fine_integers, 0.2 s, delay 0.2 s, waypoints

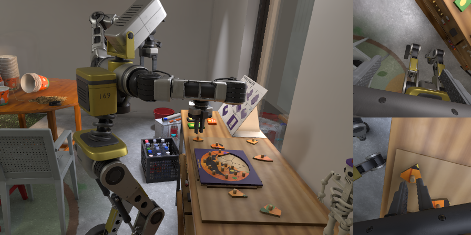R 374 -160 67, 0 0 -100, 99 -16 0, 18. L 287 184 310, 0 0 -100, 0 -100 0, 110. Base. Camera -435 -988 549, 59 73 -34, 79 -61 6
37432,-15989,6659,23939,20324,-22,1764,28746,18399,31017,31405,-11,-7,11000,0,0,0

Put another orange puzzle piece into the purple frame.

37401,-16053,4234,24056,20264,30,3196,28742,18399,31004,31411,-10,-8,11000,0,0,7
